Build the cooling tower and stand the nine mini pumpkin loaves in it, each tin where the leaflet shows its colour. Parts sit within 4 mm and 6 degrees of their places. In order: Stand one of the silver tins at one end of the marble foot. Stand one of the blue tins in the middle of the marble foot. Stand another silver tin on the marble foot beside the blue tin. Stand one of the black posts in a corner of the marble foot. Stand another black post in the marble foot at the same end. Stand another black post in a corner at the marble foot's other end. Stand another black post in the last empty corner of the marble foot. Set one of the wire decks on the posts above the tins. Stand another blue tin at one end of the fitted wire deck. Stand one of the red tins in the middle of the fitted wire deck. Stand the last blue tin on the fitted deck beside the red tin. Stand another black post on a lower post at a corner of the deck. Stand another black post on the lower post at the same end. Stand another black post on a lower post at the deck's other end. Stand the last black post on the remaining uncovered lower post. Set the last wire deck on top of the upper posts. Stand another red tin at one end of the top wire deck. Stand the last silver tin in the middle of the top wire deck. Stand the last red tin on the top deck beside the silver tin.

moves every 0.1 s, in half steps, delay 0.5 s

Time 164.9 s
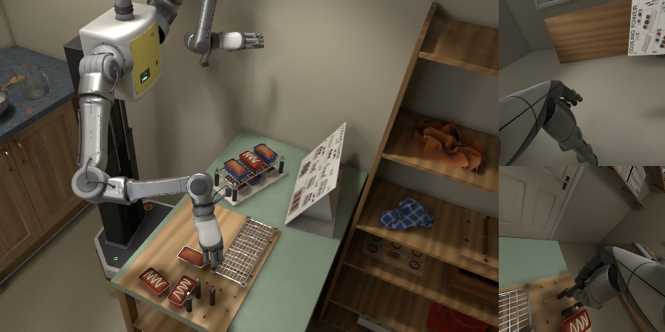C541 R490759442501600500531500405011t516538634i525564635m507564635r489558632e394725478 L510683645554537576416535542104t509510633i525388635m506387635r489387631e474590637

R526494609502470499500t501519493e528514514
R525494607502470499500t501519493
R527494606502470499500t501519493
R527494606500470500500t501519493
R528492608500470500500t500515494i499490496m501493496
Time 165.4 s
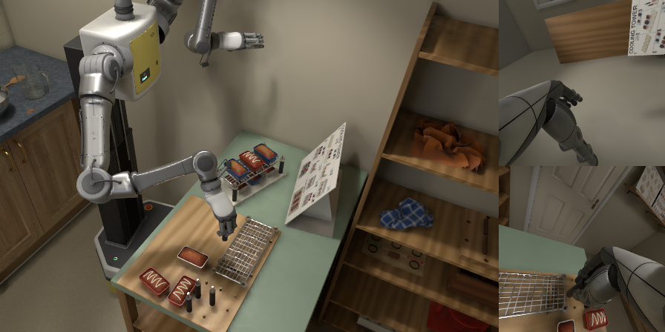C541 R498758473500600500560500420011t516538634i525564635m507564635r489558632e397729481 L510683645554537576416536542104t509510633i525388635m506387635r489387631e474590636

R525492607503470501500t500518494i499488496m501492496e547508520
R526494605503470501500t500519493e547504520
R527494606502468499500t500519493
R525492607502470499500t500519493
R524494606500470500500t500519493
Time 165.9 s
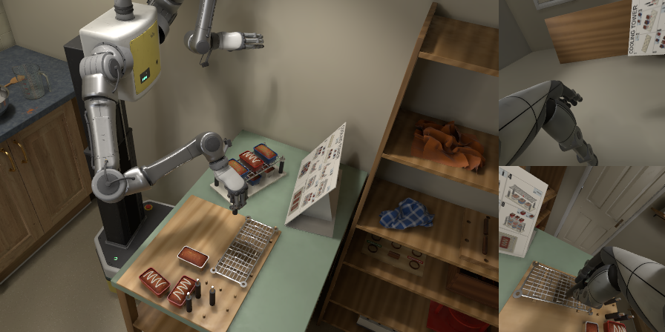C541 R505757499500600500578500437010t516538634i524565635m506564636r489558632e405732485 L510683645554537576416536542104t509510633i525388635m506387635r489387631e473590636

R526494605500470500500t500519493
R527492606502470499500t500519493
R526492605502470499500t500519493e558498534
R524494606502470499500t500519493e559494536
R524494606502470499500t500519493
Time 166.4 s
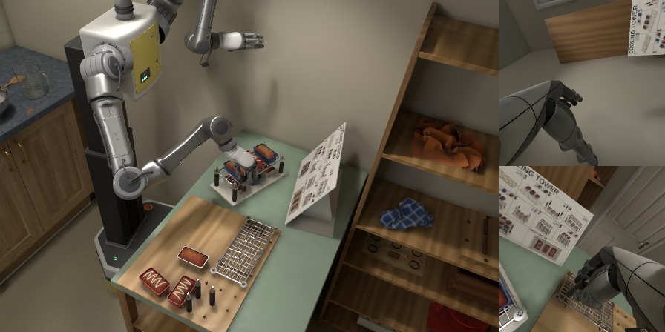C541 R512755528500600500592500462011t516537634i525564635m507564635r489558632e418735492 L510683644554537576416535542104t509510633i525388635m506387635r489387631e473590636

R524492606502470499500t500519493
R524494606500470500500t500519493
R526494605500470500500t500519493
R526492605502470499500t500519493
R526492605502470499500t500519493
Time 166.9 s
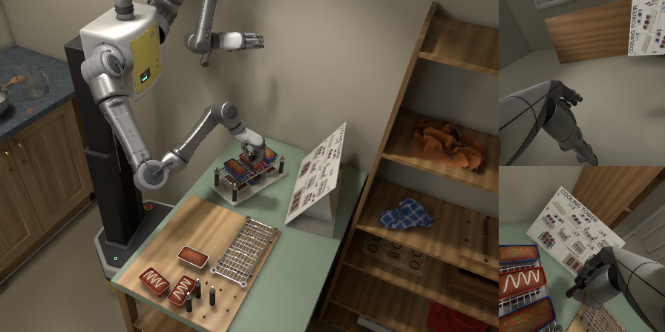C541 R520754558500600500600500492011t516537634i525564635m507564635r489558632e437735504 L510683645554537576416536542104t509510633i525388635m506387635r489387631e473590636

R525494603502470499500t500519493e552478553
R524494601502472499500t500519494e550476553
R523498595502474499500t500519494
R518512579502478499500t501519493
R514528559502482499500t501519493
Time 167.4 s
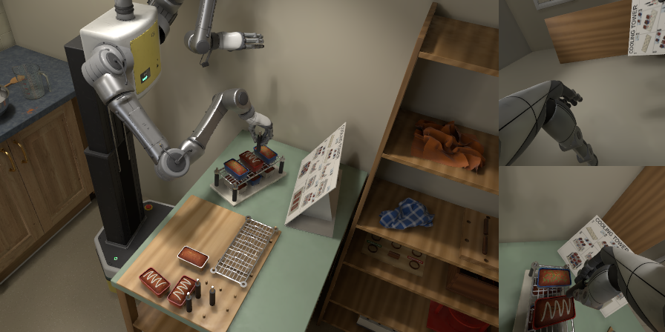C541 R528753587499600500598501520011t516537634i525564635m507564635r489558632e452733519 L510683645554537576416536542104t509510633i525388635m506387635r489387631e473590636

R507532533502490499500t501519493
R501530511502496499500t501519493m499491496
R498520501t500516495i498491497m499492497
R497510499t500512496i498492497m499493497
Rt500512496
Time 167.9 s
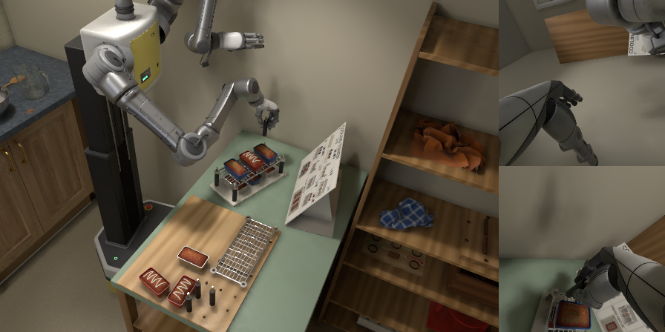C541 R534754610499600500591501542011t516537634i525564635m507564636r489558632e461728531 L510683645554537576416536542104t509510633i525388635m506387635r489387631e473590636

Rt500513496
Rt500513495
Rt500513496
Rt500513496
Rt500514496
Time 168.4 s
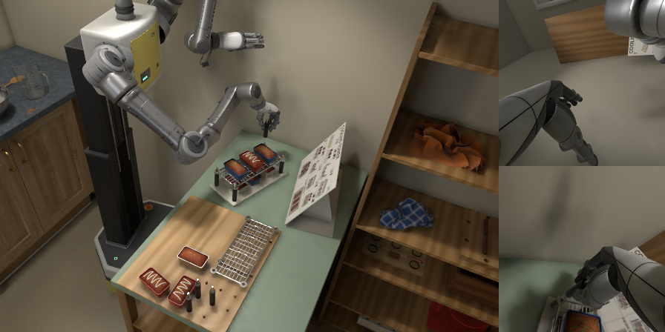C541 R535761614499600501589501546011t516537634i525564635m506564636r489558632e460730534 L510683645554537576416536542104t509510633i525388635m506387635r489387631e473590636

R497500499t500514496
R498500496t500514496
Rt500514496
Rt499514496
Rt499514496
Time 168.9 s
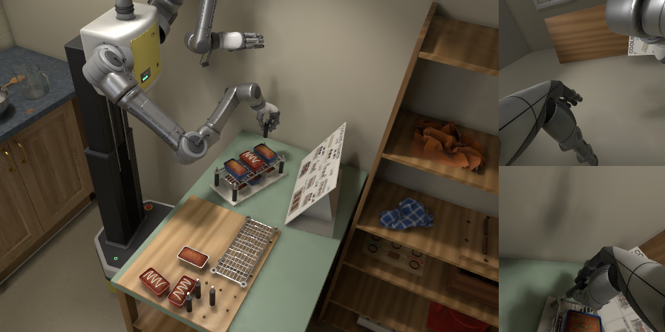C541 R535761614499600501589500546011t516537634i525564635m506563635r489558632e460730534 L510683645554537576416536542104t509510633i525388635m506387635r489387631e473590636

Rt499514496
R496504502499500498500t499514496
R496516502t499514495
R496526502499500498500t499514495
R496532502t499514495
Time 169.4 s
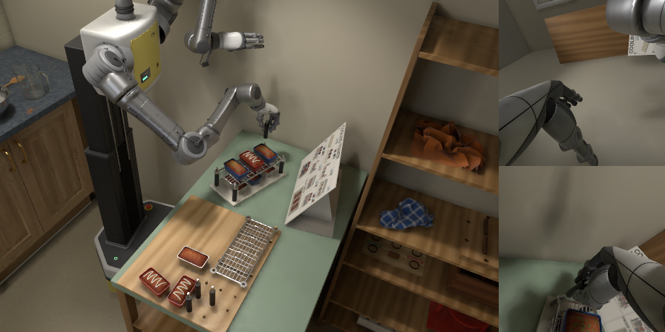C541 R535761614499600501589500546011t516537634i525564635m506563635r489558632e460730533 L510683645554537576416536542104t509510633i525388635m506387635r489387631e473590636

R497532499t499514496
R497526499t499514496
R497524499t499514496
R498520501t499514496
R498512501t499514496
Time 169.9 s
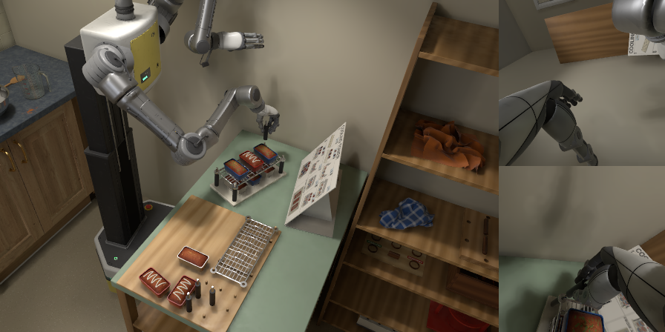C541 R535764614500600500589500546011t516537634i525564635m506563635r489558632e459732534 L510683645554537576416536542104t509510633i525388635m506387635r489387631e473590636

R497504499t499514496
R497500499t499514495
Rt499514495
Rt499514495
Rt499507498i499496499m500497499
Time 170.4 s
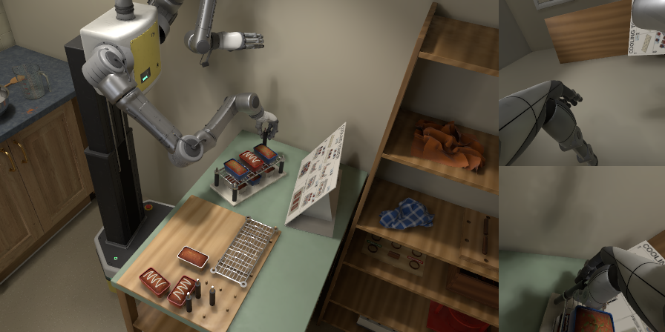C541 R535772614500600500589500546011t516537634i525564635m506563635r489558632e457735535 L510683645554537576416536542104t509510633i525388635m506387635r489387631e473590636

Rt500500501i500499500m500499500
Ri500501500m500501500r500501500
Rt500500499
Rt500500499i500501500m500501500r500502500
Rt500499500i500501500m500501500r500502500
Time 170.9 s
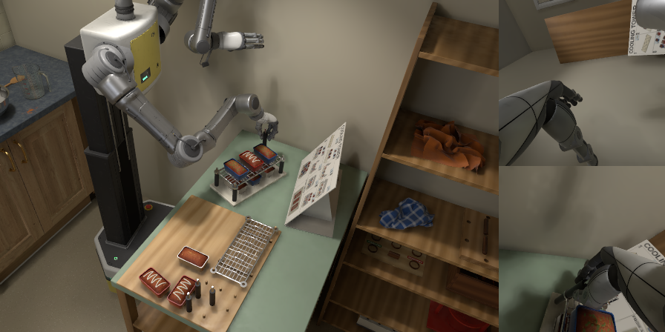C541 R535773614500600500589500546011t516537634i525564635m506563635r489558632e456735535 L510683645554537576416536542104t509510633i525388635m506387635r489387631e473590636

Rt499495500i500505500m500506500r500505500
Rt499492500i500509500m500509500r500511500
Rt499494500i500507500r500512500
Ri500503500r500510500
Rr500505500
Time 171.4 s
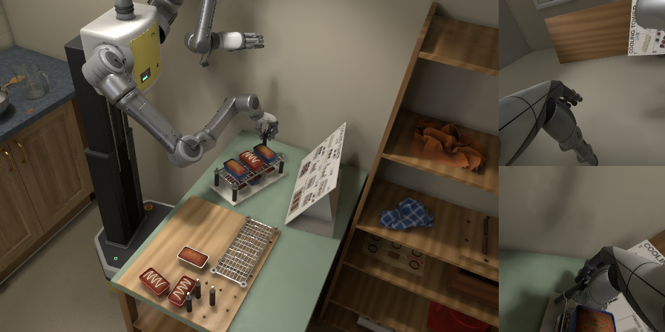C541 R535773614500600500589500546016t516534634i525566635m506565636r489560632e456735535 L510683645554537576416536542104t509510633i525388635m506387635r489387631e473590636

hold
R498492501
R498480501
R498458501
R497432499e525470491
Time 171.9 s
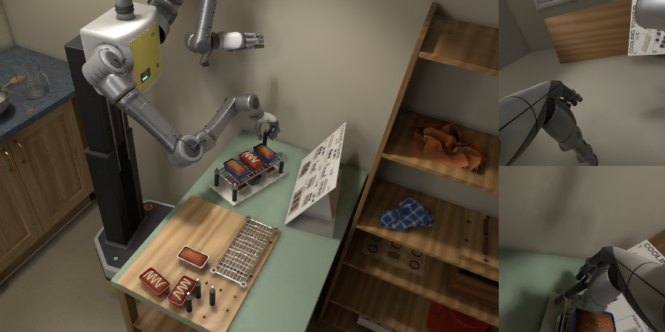C541 R535773614500600500589500546031t515527635i525574635m506574636r489574632e456735535 L510683645554537576416536542104t509510633i525388635m506387635r489387631e473590636

R496418497m501500499e528464489
R496416493500502500500e526464490
R491434475500508500500i500501500m500501500r500501500
R484462450498514501500
R479488425498520501500
